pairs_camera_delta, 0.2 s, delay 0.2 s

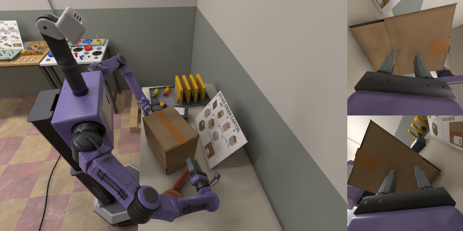R 99 248 902, -29 -66 70, 66 39 64, 49. L -114 35 1109, 51 62 -59, -29 -52 -80, 50. Base. Camera 961, 1 -69 -72

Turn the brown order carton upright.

R: position x=-27 y=+10 z=-9 rotation rx=-2.5 ry=-12.1 rz=-16.7 | L: position x=+1 y=+0 z=+0 rotation rx=+0.0 ry=-0.1 rz=+0.1 | base forward=+0 left=+0 turn_left=+0.0
